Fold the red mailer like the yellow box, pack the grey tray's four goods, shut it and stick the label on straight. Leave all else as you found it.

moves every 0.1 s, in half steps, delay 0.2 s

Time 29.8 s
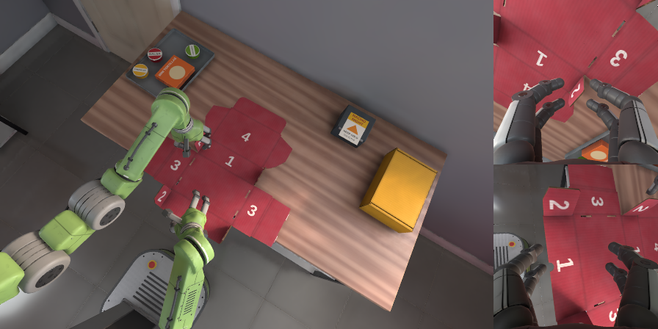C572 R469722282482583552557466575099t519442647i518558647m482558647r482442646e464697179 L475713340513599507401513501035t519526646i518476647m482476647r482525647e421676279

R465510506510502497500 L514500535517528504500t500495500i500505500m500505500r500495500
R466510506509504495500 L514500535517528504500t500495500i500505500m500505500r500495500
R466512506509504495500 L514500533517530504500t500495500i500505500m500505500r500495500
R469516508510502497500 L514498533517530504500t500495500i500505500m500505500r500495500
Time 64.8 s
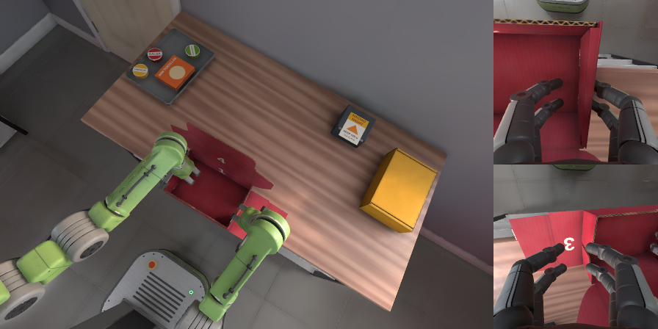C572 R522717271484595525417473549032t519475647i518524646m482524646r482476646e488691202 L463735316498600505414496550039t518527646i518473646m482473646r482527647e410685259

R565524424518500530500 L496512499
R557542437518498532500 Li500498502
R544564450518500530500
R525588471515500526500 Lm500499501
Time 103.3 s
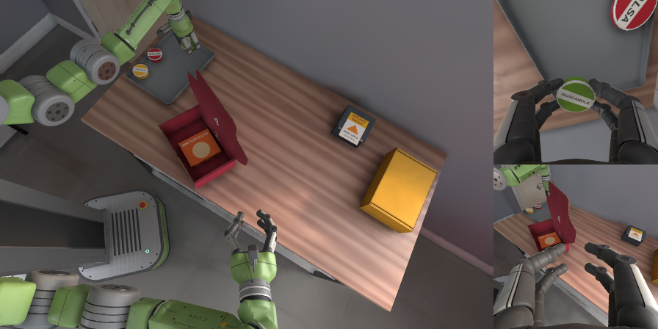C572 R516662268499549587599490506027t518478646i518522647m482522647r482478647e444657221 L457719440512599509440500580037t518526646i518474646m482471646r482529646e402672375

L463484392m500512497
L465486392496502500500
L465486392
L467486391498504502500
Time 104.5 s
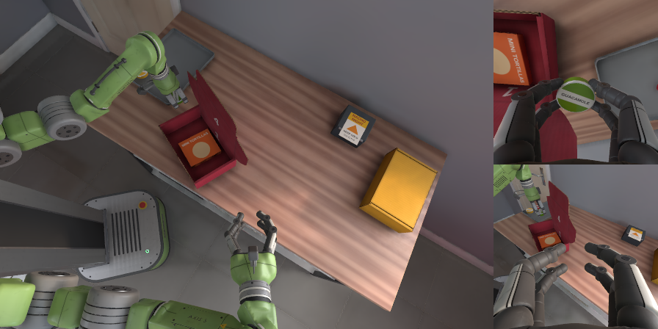C572 R516662268499549587599490506027t518478646i518522647m482522647r482478647e444657221 L457712376511599508443500582036t519526646i518474646m482472646r482529646e386678338

L563498410
L564498412
L566496411
L566500413
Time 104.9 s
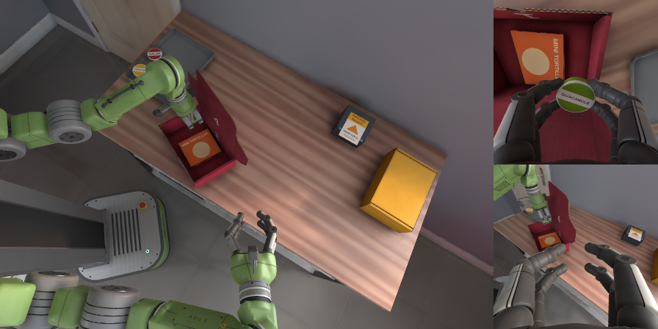C572 R516662267499549587599490506027t518478646i518522647m482522647r482478647e444657221 L471712357511599508444500583036t519526646i518474646m482472646r482529646e394676333

L560518418
L550540429
L531572456
L510590483
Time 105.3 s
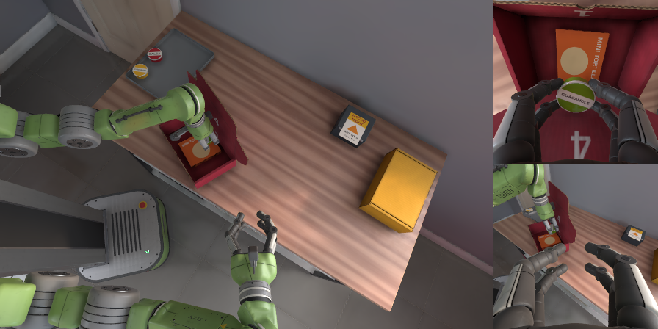C572 R516662267499549587599490506027t518478646i518522647m482522647r482478647e444657221 L484716340511599508444499583036t519526646i518474646m482472646r482529646e403675329

L498574500
L497540504
L497512504
Lt499494499i501509498m501507499r501493499e504538500
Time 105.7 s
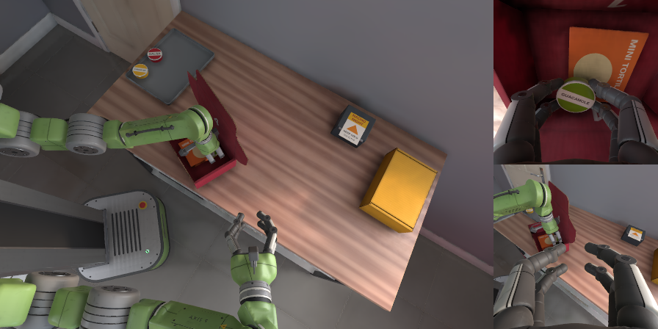C572 R516662267499549587599490506027t518478646i518522647m482522647r482478647e444657221 L486730338511599508444500583036t519526646i518474646m482472646r482529646e402681328

L498498500i501509498m501507499r501493499
Li501509498m501507499r501493499e506530501
Lm501508498r501493498e506526499
hold
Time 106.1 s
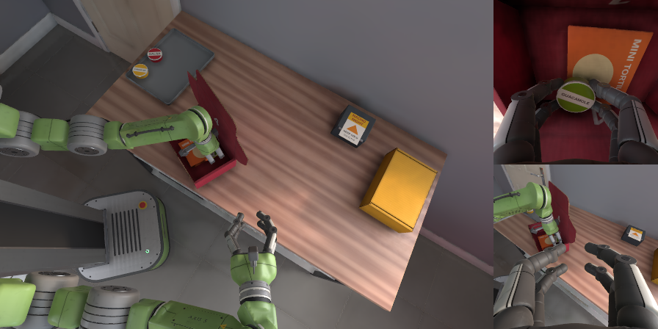C572 R516662267499549587599490506027t518478646i518522647m482522647r482478647e444657221 L486730338512599507444500583037t518527647i518474646m482471646r482529646e403684328

hold
Lt500495499i501507498m501506499r501494499
L496500500t500498500i500502500m500502500r500498500
Lt500501500i500499500m500499500r500501500
Lt500501500i500499500m500499500r500501500
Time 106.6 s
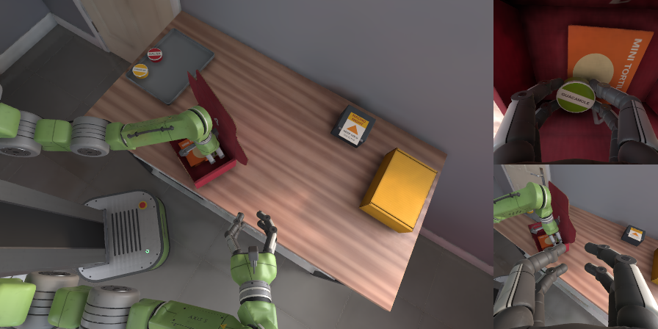C572 R516662267499549587599490506027t518478646i518522647m482522647r482478647e444657221 L486730338512599507444500583037t518527647i518474646m482471646r482530646e403685328

Lt500502500i500498500m500498500r500502500
Lt500503500i500498500m500498500r500502500
Lt500507500i500493500m500494500r500506500
Lt500512500i500489500m500491500r500510500
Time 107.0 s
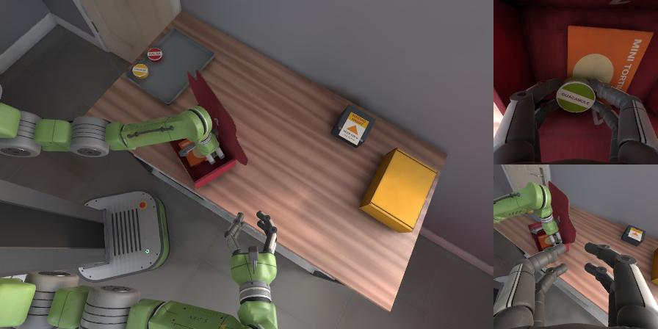C572 R516662267499549587599490506027t518478646i518522647m482522647r482478647e444657221 L486730338512599507444500583041t519529647i518472647m482469647r482531646e403685328

Lt500512499
Lt500505500m500497500r500504500
Lm500499500r500499500
Lt500498500
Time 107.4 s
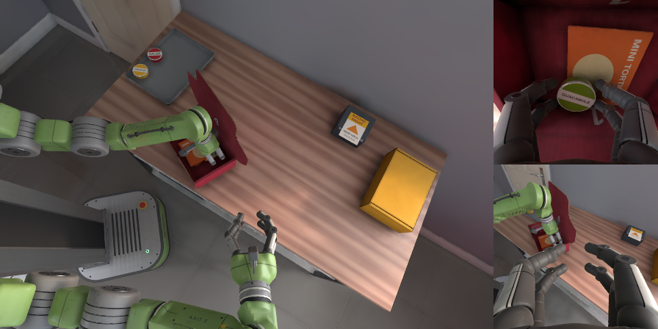C572 R516662267499549587599490506027t518478646i518522647m482522647r482478647e444657221 L485730338512599508444500583063t519541646i518462647m482461647r482540646e403685328

Lr500499500
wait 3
L498490500
L498452500
L495414505500504500500
L482410518500516498500
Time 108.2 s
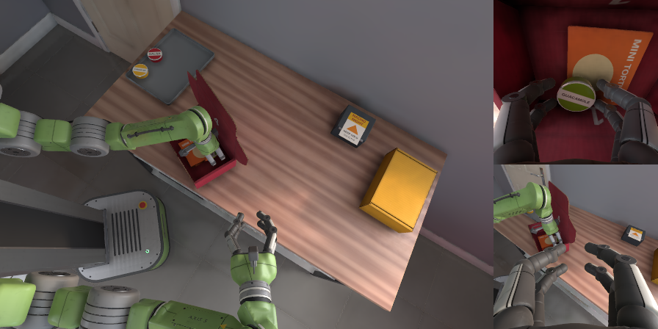C572 R516662267499549587599490506027t518478646i518522647m482522647r482478647e444657221 L485729338511599508444500583063t519539646i518461647m482461647r482539646e403684328

L464434535500528500500t500501500i500499500m500499500r500501500
Re504498500 L450464550500534500500e472504520
L441486560500538502500
L438500566500540502500
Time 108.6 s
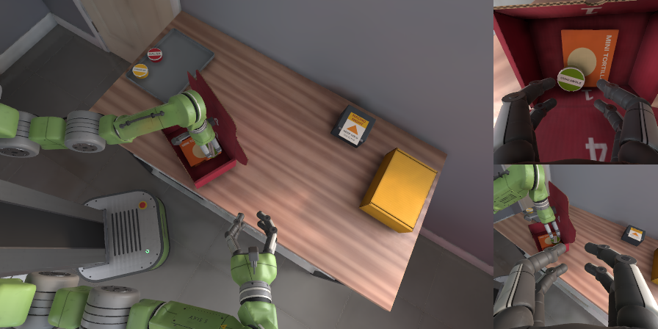C572 R516662267499549587599490506027t518478646i518522647m482522647r482478647e444657221 L481713342513599506456500590063t519540646i518461647m482461647r482539646e400679330

L439498564500540500500
L443500559503536496500
L448498553505532493500
L455498546505526493500
